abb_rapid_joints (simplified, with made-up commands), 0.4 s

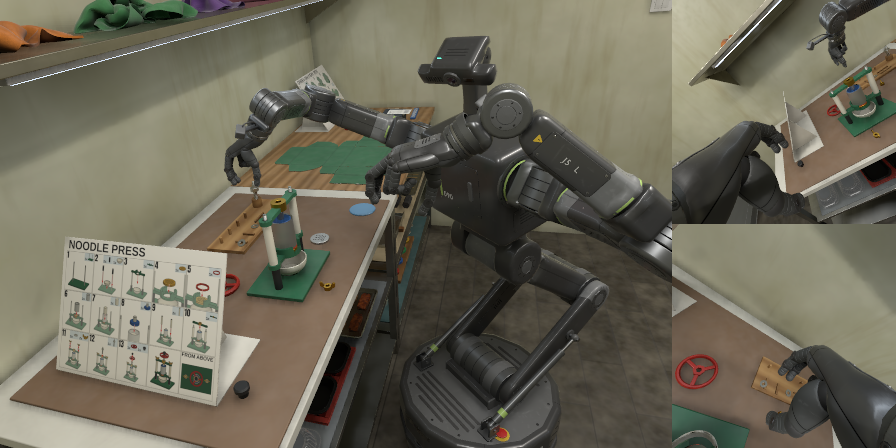R joints 128 46 -98 92 73 -106 89, 557 -320 270, -1 -1 -100, 60 -80 0, 52, tips 15 13 125, 24 80 126, 6 80 126, -10 40 66, -21 39 59. L joints 128 69 -72 108 111 -74 7, 440 235 384, 22 -20 -95, -71 64 -30, 66, tips 15 -6 124, 24 -87 125, 7 -88 125, -10 -41 66, -21 -39 60. Torso joints 186. Base. Camera 830 823 736, -36 -80 -48, -88 46 -10
T_ROB_R: MoveAbsJ [128.3,45.9,-98.0,91.7,72.7,-106.3,89.4], v10, fine, tool0;
T_ROB_R: g_MoveTo 51.8;
T_ROB_R: Set_thumb [14.7,13.4,124.7];
T_ROB_R: Set_index [24.0,80.2,125.7];
T_ROB_R: Set_middle [6.4,80.2,125.8];
T_ROB_R: Set_ring [-9.6,40.4,65.9];
T_ROB_R: Set_little [-21.3,39.3,59.4];
T_ROB_L: MoveAbsJ [127.6,69.0,-71.7,108.2,111.2,-73.8,7.4], v10, fine, tool0;
T_ROB_L: g_MoveTo 66.3;
T_ROB_L: Set_thumb [15.1,-5.9,124.4];
T_ROB_L: Set_index [24.0,-86.8,125.1];
T_ROB_L: Set_middle [6.5,-87.7,125.1];
T_ROB_L: Set_ring [-9.8,-40.7,66.2];
T_ROB_L: Set_little [-21.2,-38.7,59.7];
Set_torso [186.4];
Set_base [0.0,0.0,0.0];

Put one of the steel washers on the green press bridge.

T_ROB_R: g_MoveTo 67.4;
T_ROB_R: Set_thumb [15.1,-10.6,123.7];
T_ROB_R: Set_index [17.0,104.1,124.8];
T_ROB_R: Set_middle [5.7,43.5,81.2];
T_ROB_R: Set_ring [-9.6,40.5,65.9];
T_ROB_R: Set_little [-21.2,39.4,59.4];
T_ROB_L: Set_thumb [14.8,-5.6,124.4];
T_ROB_L: Set_index [23.9,-87.0,125.1];
T_ROB_L: Set_middle [6.6,-87.5,125.0];
T_ROB_L: Set_little [-21.0,-38.6,59.8];
